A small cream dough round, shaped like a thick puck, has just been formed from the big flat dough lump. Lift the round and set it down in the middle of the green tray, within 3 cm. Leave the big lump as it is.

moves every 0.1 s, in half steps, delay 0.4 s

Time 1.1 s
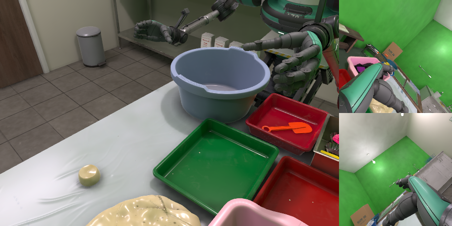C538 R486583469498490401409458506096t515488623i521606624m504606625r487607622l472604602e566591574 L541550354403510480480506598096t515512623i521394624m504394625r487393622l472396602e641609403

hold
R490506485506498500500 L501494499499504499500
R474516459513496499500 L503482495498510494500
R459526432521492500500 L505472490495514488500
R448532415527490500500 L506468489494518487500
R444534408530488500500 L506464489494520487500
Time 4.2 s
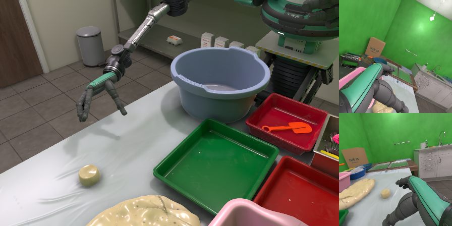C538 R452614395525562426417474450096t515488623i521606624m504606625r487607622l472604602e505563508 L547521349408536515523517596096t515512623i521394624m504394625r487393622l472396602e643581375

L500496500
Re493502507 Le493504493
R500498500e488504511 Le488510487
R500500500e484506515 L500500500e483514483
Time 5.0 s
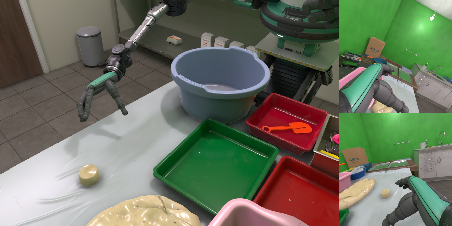C538 R452614395525562426417474450096t515488623i521606624m504606625r487607622l472604602e503564509 L547521348408536515523517596096t515512623i521394624m504394625r487393622l472396602e641582373

Re482504513 Le470516476
R501496499e484504512 Le469514477
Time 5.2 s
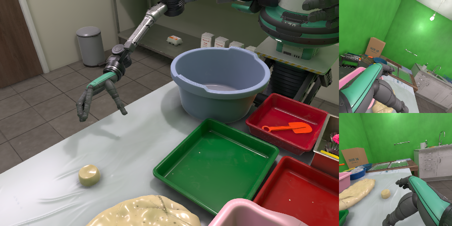C538 R452614395525562426417474450096t515488623i521606624m504606625r487607622l472604602e501565511 L547521348408536515523517596096t515512623i521394624m504394625r487393622l472396602e638584371

Re487504509 Le470514478
R503496500e488504508 Le471512480
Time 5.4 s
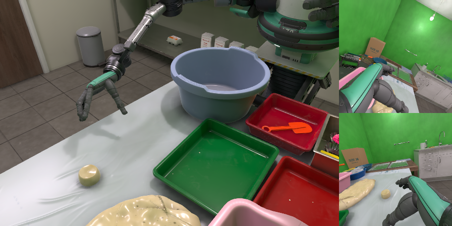C538 R452614395525562426417474451096t515488623i521606624m504606625r487607622l472604602e500566512 L547521349408536515523517596096t515512623i521394624m504394625r487393622l472396602e636585369

Re491504508 L501498499e474512480
R501500501e491504505 Le476512482
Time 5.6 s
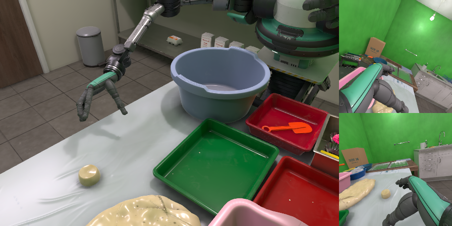C538 R452614395525562426417474451096t515488623i521606624m504606625r487607622l472604602e498566514 L547521348408536516523517596096t515512623i521394624m504394625r487393622l472396602e633587366

Re494504502 Le477510483
R500500500e496504501 L501498501e481508488
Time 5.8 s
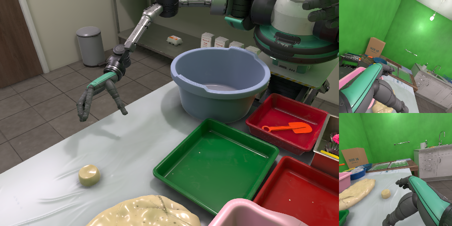C538 R452614395525562425417474451096t515488623i521606624m504606625r487607622l472604602e497566514 L547521349408536516523517596096t515512623i521394624m504394625r487393622l472396602e631587365

Re497504500 L501500501e485508492
R501500499 Le490506495
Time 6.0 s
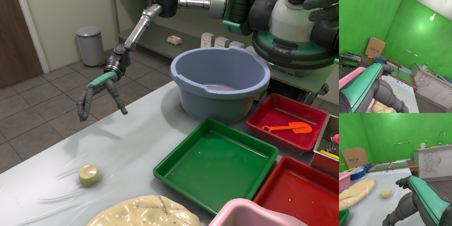C538 R452614395525562425417474451096t515488623i521606624m504606625r487607622l472604602e496567515 L547521348408536516523517596096t515512623i521394624m504394625r487393622l472396602e627589362

hold
L500500500
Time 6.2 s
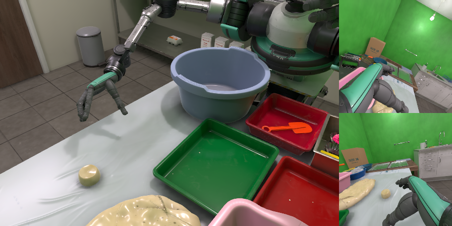C538 R452614395525562425417474451096t515488623i521606624m504606625r487607622l472604602e496567515 L547521348408536516523517596096t515512623i521394624m504394625r487393622l472396602e626589362

hold
R501502501
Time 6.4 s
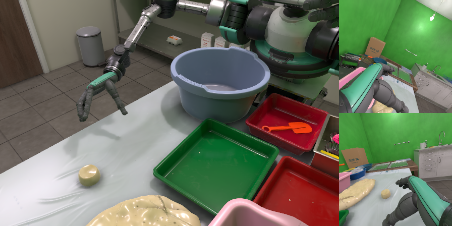C538 R452614395525562425417474451096t515488623i521606624m504606625r487607622l472604602e495568516 L547521348408536516523517596096t515512623i521394624m504394625r487393622l472396602e624590360

hold
hold
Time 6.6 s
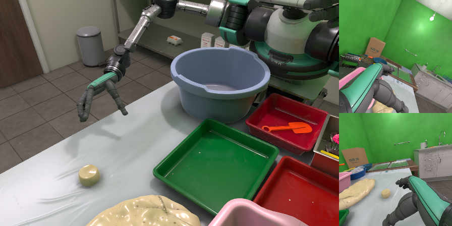C538 R452614395525562425417474451096t515488623i521606624m504606625r487607622l472604602e495568516 L547521348408536516523517596096t515512623i521394624m504394625r487393622l472396602e624590360

R492510473501508499500
R485520444504516499500
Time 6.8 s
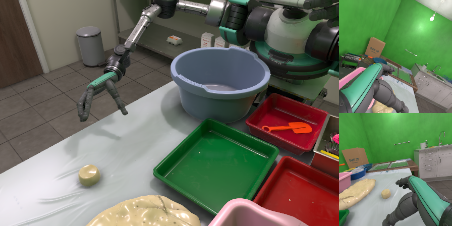C538 R452614395525562425417474451096t515488623i521606624m504606625r487607622l472604602e495568516 L547521348408536516523517596096t515512623i521394624m504394625r487393622l472396602e624590360

R478526421506524500500e498500411
R472526415506526500500e504504403
R478526424507526499500e507514408
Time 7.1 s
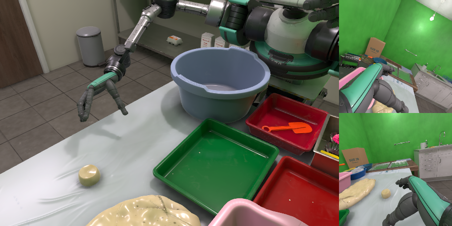C538 R452614395525562425417474451096t515488623i521606624m504606625r487607622l472604602e495568514 L547521348408536516523517596096t515512623i521394624m504394625r487393622l472396602e624590360

R485526438506522500500e509520425
R495528459506518500500e506526449
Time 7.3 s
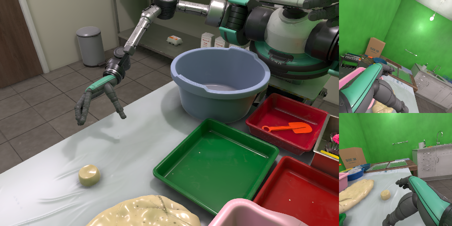C538 R450616388521563425414475456096t515488623i521606624m504606625r487607622l472604602e495567505 L547521349408536516523517596096t515512623i521394624m504394625r487393622l472396602e624590360

R499530472504512502500e505524463
R499518484
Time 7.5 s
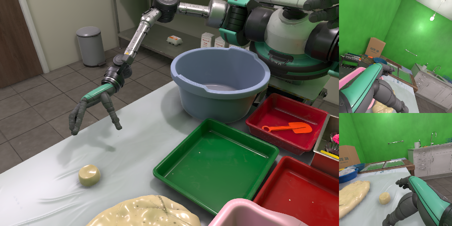C538 R447619379514564425410476463096t515488623i521606624m504606625r487607622l472604602e496568495 L547522348408536516523517596096t515512623i521394624m504394625r487393622l472396602e623590360

R500506494500502500500
hold
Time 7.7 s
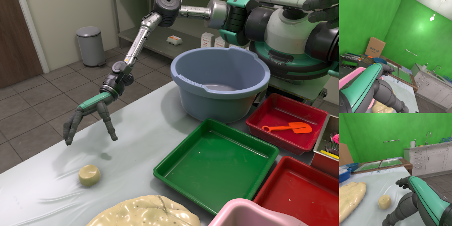C538 R446621374510566425408477468096t515488623i521606624m504606625r487607622l472604602e496569492 L547521348408536516523517596096t515512623i521394624m504394625r487393622l472396602e624590360

hold
R500498500
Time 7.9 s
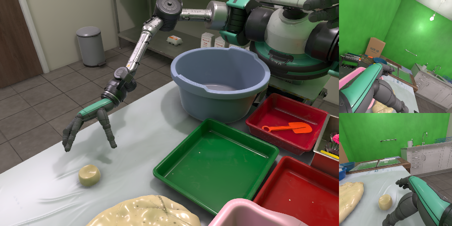C538 R445624371506567426407477472096t515488623i521606624m504606625r487607622l472604602e497572488 L547522348408536516523517596096t515512623i521394624m504394625r487393622l472396602e624590360

R501506486t500505501i500495501m500494500r500495500l500496502
R501520462t500511501i500489501m500489500r500489500l500492504
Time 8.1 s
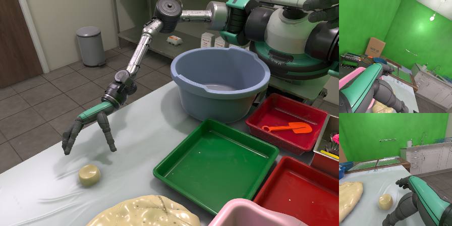C538 R445625371505567426407477472096t515488623i521606624m504606625r487607622l472604602e497572487 L547521348408536516523517596096t515512623i521394624m504394625r487393622l472396602e624590360

R502534445t500511501i500488501m500488500r500488500l500492504
R500538443t500512500i500488500m500488500r500488500
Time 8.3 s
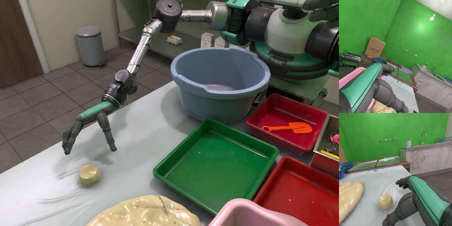C538 R445625371505567426407477473096t515488623i521606624m504606625r487607622l472604602e497572487 L547521348408536516523517596096t515512623i521394624m504394625r487393622l472396602e624590360

R500532455500502500500t500512500i500489500m500488500r500488500l501494503
R500526467t500512500i500489500m500488500r500488500l501490503
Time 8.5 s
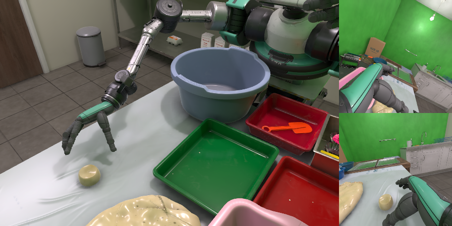C538 R445625369506567426407477473096t515491624i521602625m504603625r488604622l472602603e498574484 L547521348408536516523517596096t515512623i521394624m504394625r487393622l472396602e624590360

R500516482t500513500i500489500m500488500r500488500l500486502
R499508493t500512500i500488500m500488500r500488500l500485501
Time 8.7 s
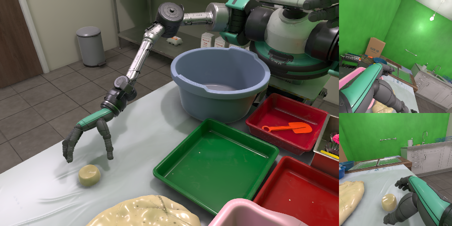C538 R445629363506567426407477472081t515499624i521594626m504595625r488595622l472597606e500578477 L547521348408536516523517596096t515512623i521394624m504394625r487393622l472396602e624590360

Rt500505500i500498500m500497500r500495500l500492500
Rt500503500i500498500m500499500r500495500l500494500
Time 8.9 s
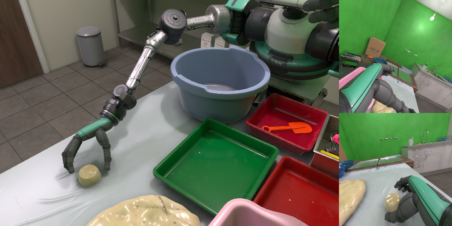C538 R445632359506567426407477472070t515504624i521588626m504589625r488590622l472595607e502579474 L547522348408536516523517596096t515512623i521394624m504394625r487393622l472396602e624590360

Rt500505499i500498499m500498499r500495500l500495500
hold
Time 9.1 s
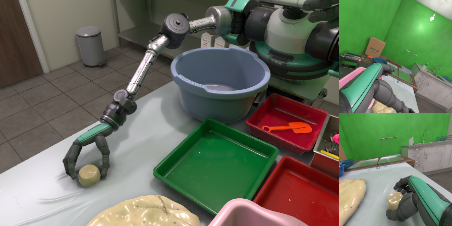C538 R445634357505567426406477473052t515513624i521580626m504580625r488580622l473583609e503582470 L547521348408536516523517596096t515512623i521394624m504394625r487393622l472396602e624590360

Rt500505499m500496499
Rt500505500i500498500l499498500
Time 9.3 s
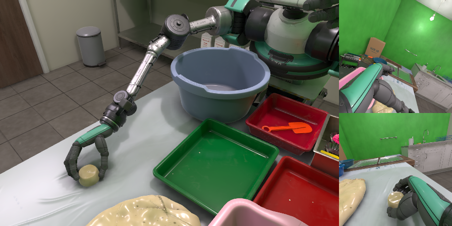C538 R445634357505567426406477473046t515516625i521576626m504578626r488576622l473578609e503582470 L547521348408536516523517596096t515512623i521394624m504394625r487393622l472396602e624590360

Rm500497500r500497500
Ri500498500m500497500l499498500
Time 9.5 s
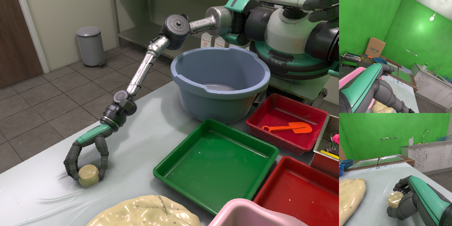C538 R445634357505567426406477473045t516517624i521575625m504578625r487574622l473575609e503582470 L547521348408536516523517596096t515512623i521394624m504394625r487393622l472396602e624590360

R503492500t499505499i500498500m500497500r500497500l499497500
R503480500t499506499i500497500m500496500r500496499
R500458503e494474511
R497440508l500499500e492464518
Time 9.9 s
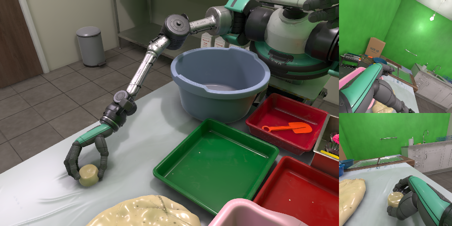C538 R445634357505567426407477473042t516518625i521574625m504576625r487573622l473574609e503582470 L547521348408536516523517596096t515512623i521394624m504394625r487393622l472396602e624590360

R499428514i500498500r500497500l500499500e490458528
R500426518t500506500m500497500e488460535
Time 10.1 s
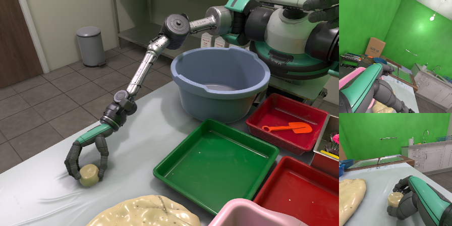C538 R446632357505567426406477473041t516518624i521573625m504576625r487572622l472572609e503580470 L547522348408536516523517596096t515512623i521394624m504394625r487393622l472396602e624590360

R500440518i500498500l500499500e488472532
R501470510t500506499m500497499r500497500l500498500
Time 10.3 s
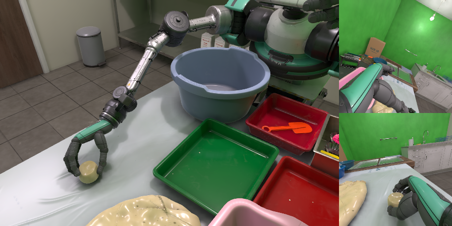C538 R445629357505567426406477473040t516518624i521572625m504575625r487571622l472571609e503579471 L547522348408536516523517596096t515512623i521394624m504394625r487393622l472396602e624590360

Rt500507499i500497500m500496499r500496499
Rt500506499l500498500
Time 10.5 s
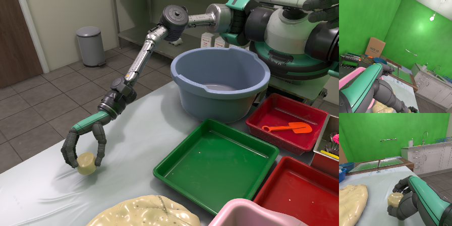C538 R445620359505567426406477473039t516519624i521571625m504574626r487570622l472571609e501573476 L547521348408536516523517596096t515512623i521394624m504394625r487393622l472396602e624590360

Ri500498500
R501498501t499504500
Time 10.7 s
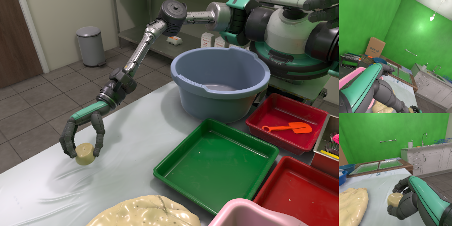C538 R445616360505567426406477473038t516519625i521571625m504574626r487570622l472570609e500571478 L547521348408536516523517596096t515512623i521394624m504394625r487393622l472396602e623590360

Rl500499500
R515498502497492500500t499503500i500500499
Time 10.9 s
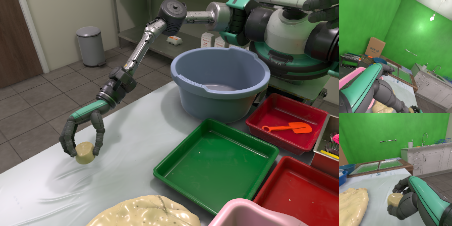C538 R445616360505567426406477473036t516520624i521570625m504572625r487568622l473568609e500571478 L547521348408536516523517596096t515512623i521394624m504394625r487393622l472396602e623590360

R544494504490480501500r501497500l500499500
R566490505486468499500l500499500
R575490509485464498500i500500501
R579490507486462496500
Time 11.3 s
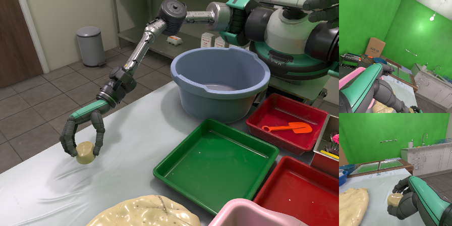C538 R445616360505567426406477473036t516519625i521570625m504572625r487568622l473568609e500571478 L547521348408536516523517596096t515512623i521394624m504394625r487393622l472396602e623590360

R580494506489462497500
R581492503492462497500
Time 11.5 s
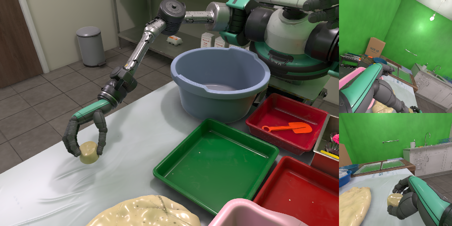C538 R451615360511564424409476466037t515519625i521570625m504572625r487567622l473567609e498573483 L547522348408536516523517596096t515512623i521394624m504394625r487393622l472396602e623590360

R582494505493462498500m500498500
R583492503497460500500
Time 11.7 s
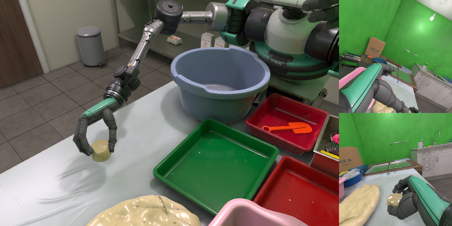C538 R459614361522560423414475456037t515519625i521570625m504572625r488567622l473567609e496574488 L547521348408536516523517596096t515512623i521394624m504394625r487393622l472396602e623590360

R583494503500460500500
R585494502501460501500i500499500l500499500
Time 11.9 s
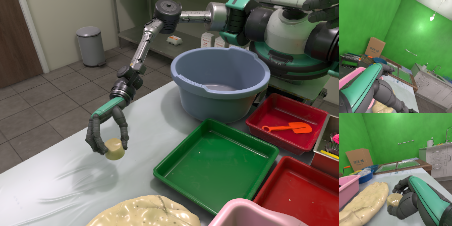C538 R467614362533557424420474446037t515519625i521570626m504572625r488567622l473567609e496572489 L547521348408536516523517596096t515512623i521394624m504394625r487393622l472396602e623590360

R583498503503462503500r500498500
R582496502504462504500e510484481
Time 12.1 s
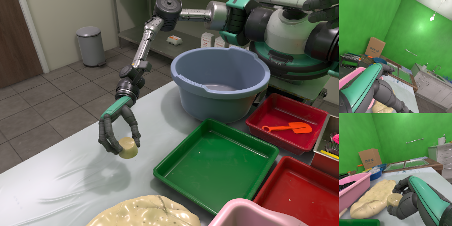C538 R474613362540555427425473439037t515519625i521570626m504572625r488566622l473567609e496571489 L547521348408536516523517596096t515512623i521394624m504394625r487393622l472396602e623590360

R584496501505462506500e508492482
R582498502507462507500m500498500r500498499e508494479
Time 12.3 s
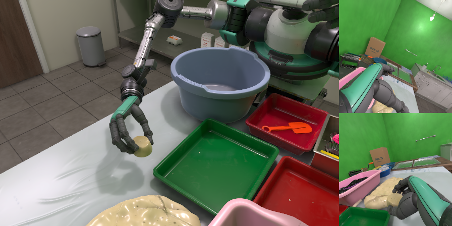C538 R482612363550555433435473429036t515519625i521570626m504571626r488566622l473567609e497567488 L547521348408536516523517596096t515512623i521394624m504394625r487393622l472396602e623590360

R582500502507462507500e511492474
R581502500505462509500e512496468
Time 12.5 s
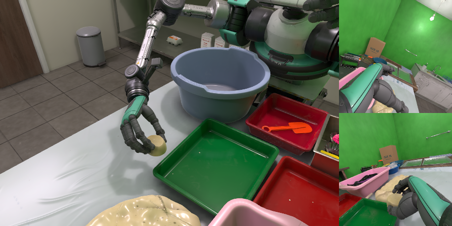C538 R491612363558556441445473421036t515519625i521569626m504571626r488566622l473566609e499565486 L547521348408536516523517596096t515512623i521394624m504394625r487393622l472396602e623590360

R582504499505462509500r500498500e513500470
R581512500504462510500t500504499
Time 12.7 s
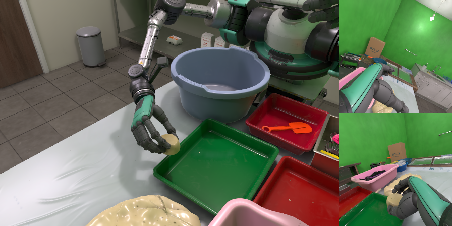C538 R502612364565559452459474413036t515519625i521569626m504571626r487566622l473566609e500563484 L547521348408536516523517596096t515512623i521394624m504394625r487393622l472396602e623590360

R581514500504464510500
R574526501504464510500
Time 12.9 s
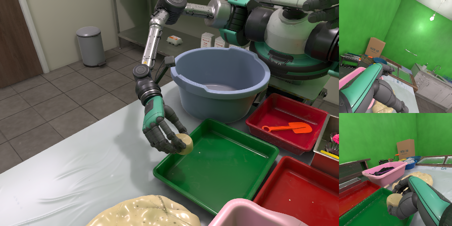C538 R508612364568561460469475408036t515519625i521569626m504571626r487565622l473566609e500563482 L547522348408536516523517596096t515512623i521394624m504394625r487393622l472396602e623590360

R562536501504466510500
R543548500502474509500
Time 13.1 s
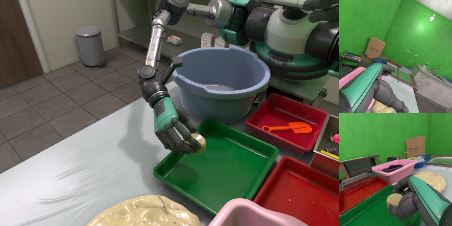C538 R519613365571565473485476404036t515519625i521569626m504571626r487565622l473566609e502563478 L547522348408536516523517596096t515512623i521394624m504394625r487393622l472396602e623590360

R521556500
R506554500
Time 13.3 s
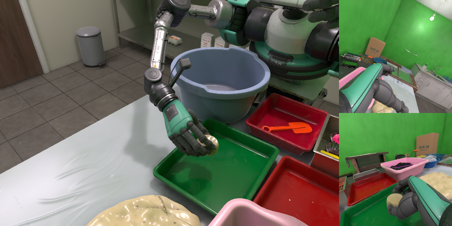C538 R527615365572567483499477403035t516520624i521569626m504571626r487565622l473566609e504563473 L547521348408536516523517596096t515512623i521394624m504394625r487393622l472396602e623590360

R500546500
R499534499
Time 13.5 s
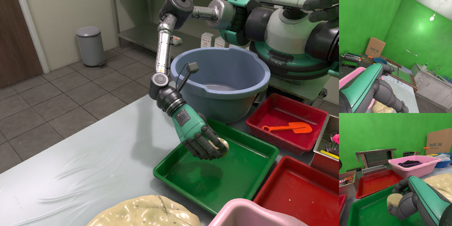C538 R532619366571570492511478403035t516520624i521569626m504571626r487565622l473566609e506565469 L547521348408536516523517596096t515512623i521394624m504394625r487393622l472396602e624590360

R500526500
R500516500
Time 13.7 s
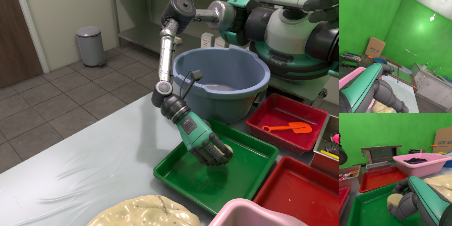C538 R534625366570571495514479403035t516520624i521569626m504571626r487565622l473566609e506569468 L547522348408536516523517596096t515512623i521394624m504394625r487393622l472396602e623590360

hold
hold
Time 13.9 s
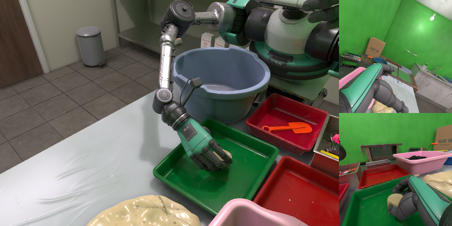C538 R534629366570571494514478403035t516520624i521569626m504571626r487565622l473566609e506570467 L547522348408536516523517596096t515512623i521394624m504394625r487393622l472396602e623590360

hold
Rt499501500i500501500m500500499r500501500l500502501
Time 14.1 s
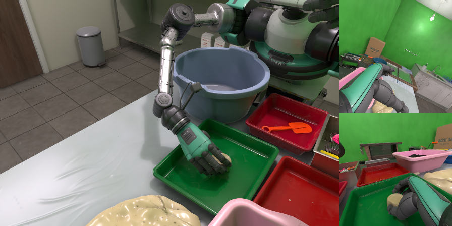C538 R534632365570571494514478403035t516520624i521569626m504571626r487565622l473566609e506573467 L547521348408536516523517596096t515512623i521394624m504394625r487393622l472396602e623590360

Rt499493500i500510500m500509500r500507501l500509501
Rt499484500i500519500m500518500r500522500l499523500
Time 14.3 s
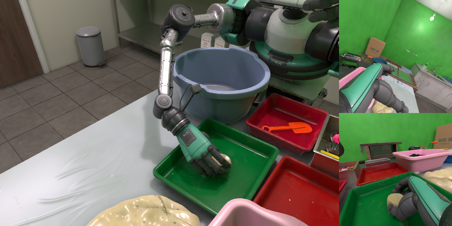C538 R534632365570571494514478403035t516520624i521569626m504571626r487565622l473566609e506573467 L547521348408536516523517596096t515512623i521394624m504394625r487393622l472396602e624590360

Rt499482500i500521500m500518500r499526499l498524498
Rm500514499r500520499l500517497
R501498501l501507497
hold
